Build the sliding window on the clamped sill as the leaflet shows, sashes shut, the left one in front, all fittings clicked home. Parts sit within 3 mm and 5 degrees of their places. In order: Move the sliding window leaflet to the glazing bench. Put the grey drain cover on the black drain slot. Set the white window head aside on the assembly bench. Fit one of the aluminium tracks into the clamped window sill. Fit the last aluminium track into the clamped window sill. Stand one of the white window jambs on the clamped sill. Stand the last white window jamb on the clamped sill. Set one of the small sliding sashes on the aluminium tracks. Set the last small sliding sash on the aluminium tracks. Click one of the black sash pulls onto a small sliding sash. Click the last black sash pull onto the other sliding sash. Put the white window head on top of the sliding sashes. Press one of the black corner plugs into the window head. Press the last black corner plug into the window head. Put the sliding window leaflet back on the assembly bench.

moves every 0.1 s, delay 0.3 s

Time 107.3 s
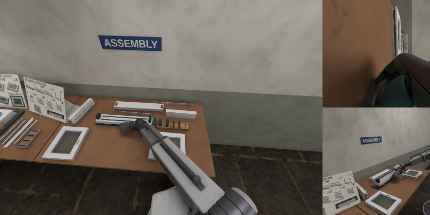C548 R431712382474576559408498461019t514520622i515574623m507534583r492531575l483531566e481662347 E505548

Rm500499496r500499496l501500497
R501498497m500499496r500499496
R502496494m500499496r500499496l500501498
R502495494500501500500
R501494495500502500500t500510498m500500497r500500496l500501498
R499494496500505500500
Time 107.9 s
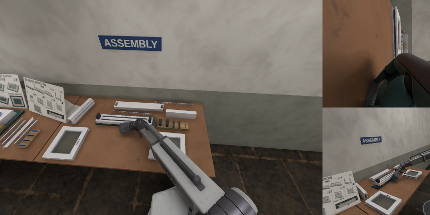C548 R431712382474576559408498461018t515521622i515575623m507532576r492529569l484530560e481662347 E505548

R498495497500509500500
R496494497499512500500m500501498r500500497
R496493498499514500500
R496492500500514500500
R497491502500513500500t501512497i502487498
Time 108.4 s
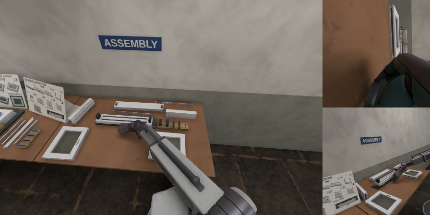C548 R430709379479576561405498469018t514521622i515575623m507532572r492529565l483531557e480659341 E505548

R498491503500511500500t501509498i502489499m500500499
R498491504500510500500i501490499
R498492504500509500500t501511498i501489499
R499494503500508500500t501514497i501486498
R500496503500506500500t501516496i501483498
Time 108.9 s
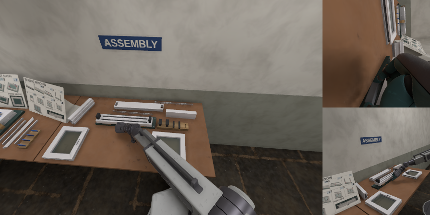C548 R429705379494577563400499493018t514520622i516574623m507532570r492529564l483531556e475655334 E505548

R500497502500504500500t501510498i501490499
hold
R501499501
hold
hold
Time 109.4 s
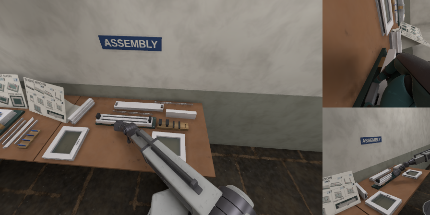C548 R428702380503577563400499506018t514520622i515574623m507532569r492529564l483531556e471653333 E505548

R501501504503500501500
R500501507505500501500
R500501507505500501500
R501501507503500501500
R501500507
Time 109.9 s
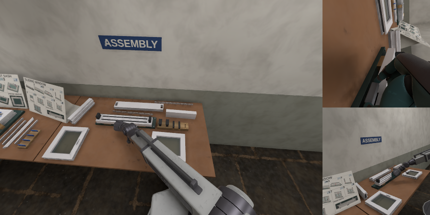C548 R428702382503575566400498506018t514520622i516575623m507532569r492529564l483531556e471653332 E505548

R501500506
R501500506t501511498i501489499
R501500506t501510498i501491499
Rt500513497i501488498
R501501504t498516497i501486498
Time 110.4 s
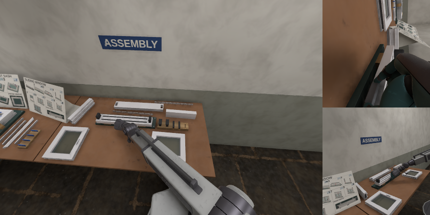C548 R428702385502573568400497506018t515520622i516574623m507532569r492529564l483531556e471655334 E505548

R501501504501499501500t498518495i501483497
Rt498520495i502481497
Rt498522494i502478496
Rt498523494i503477495
R501501504500499500500
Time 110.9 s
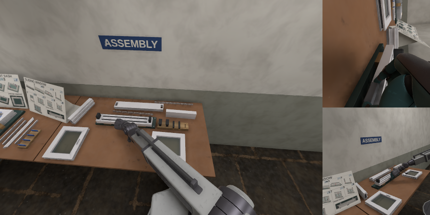C548 R428702386502572569400496506018t517520621i516574623m507532569r492529564l483531556e471655335 E505548

R501501504500498500500t497523494
hold
R501501504500498500500
R501501505500497500500
hold
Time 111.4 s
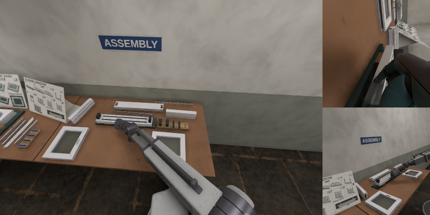C548 R428702386501573569400497505017t517520621i517573623m507532569r492529564l483531556e471655335 E505548

R501501505500497501500
hold
R501501505501497500500
Rt495522494i502477495
hold
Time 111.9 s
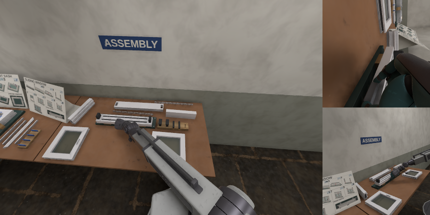C548 R428702386499573568400496502017t518521621i517574623m507532569r492529564l483531556e472655336 E505548

R500501506
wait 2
R500502505t493522494
R499502505500499501500
R499502504500500501500
hold
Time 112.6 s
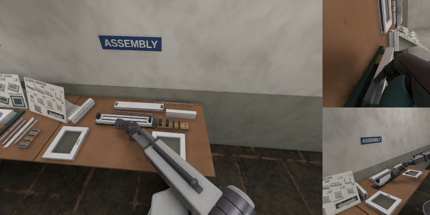C548 R428702386499573569400497501017t519521621i517574623m507532569r492529564l483531556e472655337 E505548

R499502504501500500500
hold
hold
hold
R499501504500500500500
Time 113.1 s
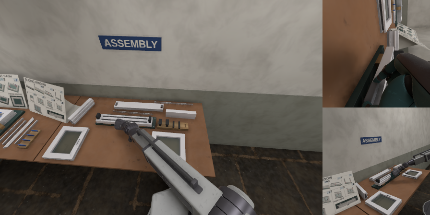C548 R428702385500572569400497503018t517520621i517573623m507532569r492529564l483531556e471656336 E505548

hold
R500501503500500501500
Rt494523493
R500501503500500500500
R500501502500501500500
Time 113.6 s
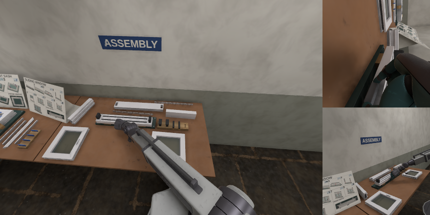C548 R428702385501573569400497504018t517520622i517573623m507532569r492529564l483531556e471655335 E505548

R500500502500501500500
hold
R501500502501501499500
hold
R501500501500501500500
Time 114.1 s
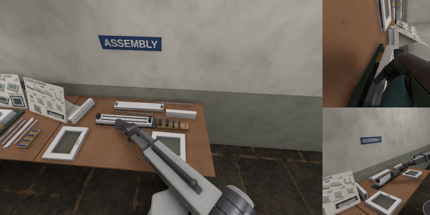C548 R428702385502573568400496506018t515520621i517573623m507532569r492529564l483531556e471656334 E505548

hold
Rt499522494i502477495
R501499502500500500500
R501499501500501500500
hold
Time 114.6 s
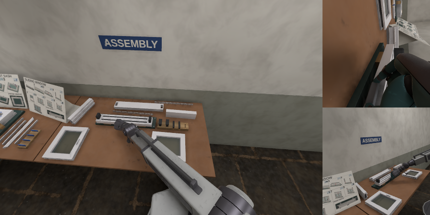C548 R428702385503573569400496509017t513521621i517573623m507532569r492529564l483531556e470656333 E505548

Rt501522494i501477495
R500500501
R499500501
R499499501
hold
